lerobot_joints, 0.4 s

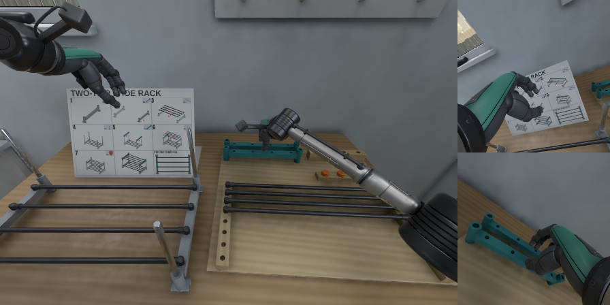R joints 74 25 -61 73 24 -60 50, 735 -124 89, 28 -1 -96, 96 -5 28, 30, tips 15 24 124, 24 70 125, 6 69 125, -10 40 66, -21 39 59. L joints 75 59 -36 109 56 -77 50, 599 262 312, 32 -21 -92, -94 -17 -29, 30, tips 15 -24 125, 24 -69 126, 6 -69 126, -10 -40 66, -21 -39 59. Torso joints 208. Base. Head 0 27. Camera 166 0 471, 80 0 -60, 0 -100 0
{"right_j1.pos": 73.6, "right_j2.pos": 25.0, "right_j3.pos": -61.0, "right_j4.pos": 72.8, "right_j5.pos": 23.8, "right_j6.pos": -60.1, "right_j7.pos": 50.4, "right_grip.pos": 32, "right_thumb_x.pos": 15.1, "right_thumb_y.pos": 24.2, "right_thumb_z.pos": 124.2, "right_index_x.pos": 23.5, "right_index_y.pos": 69.7, "right_index_z.pos": 125.4, "right_middle_x.pos": 5.9, "right_middle_y.pos": 69.4, "right_middle_z.pos": 124.9, "right_ring_x.pos": -9.7, "right_ring_y.pos": 40.4, "right_ring_z.pos": 65.9, "right_little_x.pos": -21.1, "right_little_y.pos": 39.0, "right_little_z.pos": 59.3, "left_j1.pos": 74.8, "left_j2.pos": 59.5, "left_j3.pos": -36.3, "left_j4.pos": 109.2, "left_j5.pos": 55.7, "left_j6.pos": -77.0, "left_j7.pos": 49.6, "left_grip.pos": 31, "left_thumb_x.pos": 15.3, "left_thumb_y.pos": -24.4, "left_thumb_z.pos": 124.9, "left_index_x.pos": 23.9, "left_index_y.pos": -69.3, "left_index_z.pos": 125.5, "left_middle_x.pos": 6.3, "left_middle_y.pos": -68.9, "left_middle_z.pos": 125.6, "left_ring_x.pos": -9.6, "left_ring_y.pos": -40.1, "left_ring_z.pos": 65.9, "left_little_x.pos": -20.9, "left_little_y.pos": -39.5, "left_little_z.pos": 59.3, "t1.pos": 208.0, "forward.pos": 0.0, "left.pos": 0.0, "turn_left.pos": 0.0, "pan.pos": 0.1, "tilt.pos": 27.0}

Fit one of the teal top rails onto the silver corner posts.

{"right_j1.pos": 71.3, "right_j2.pos": 24.4, "right_j3.pos": -61.7, "right_j4.pos": 71.3, "right_j5.pos": 21.4, "right_j6.pos": -57.7, "right_j7.pos": 51.6, "right_grip.pos": 31, "right_thumb_x.pos": 15.1, "right_thumb_y.pos": 25.0, "right_thumb_z.pos": 124.2, "right_index_x.pos": 23.5, "right_index_y.pos": 68.2, "right_index_z.pos": 125.4, "right_middle_x.pos": 6.4, "right_middle_y.pos": 68.9, "right_middle_z.pos": 124.8, "right_ring_x.pos": -9.7, "right_ring_y.pos": 40.1, "right_ring_z.pos": 65.4, "right_little_x.pos": -20.9, "right_little_y.pos": 38.9, "right_little_z.pos": 59.3, "left_j1.pos": 74.8, "left_j2.pos": 59.5, "left_j3.pos": -36.3, "left_j4.pos": 109.2, "left_j5.pos": 55.8, "left_j6.pos": -77.0, "left_j7.pos": 49.6, "left_grip.pos": 31, "left_thumb_x.pos": 15.4, "left_thumb_y.pos": -24.2, "left_thumb_z.pos": 124.9, "left_index_x.pos": 23.8, "left_index_y.pos": -68.9, "left_index_z.pos": 125.5, "left_middle_x.pos": 6.2, "left_middle_y.pos": -68.1, "left_middle_z.pos": 125.6, "left_ring_x.pos": -9.7, "left_ring_y.pos": -40.8, "left_ring_z.pos": 65.2, "left_little_x.pos": -20.6, "left_little_y.pos": -39.5, "left_little_z.pos": 59.4, "t1.pos": 208.0, "forward.pos": 0.0, "left.pos": 0.1, "turn_left.pos": 0.0, "pan.pos": 0.1, "tilt.pos": 27.0}
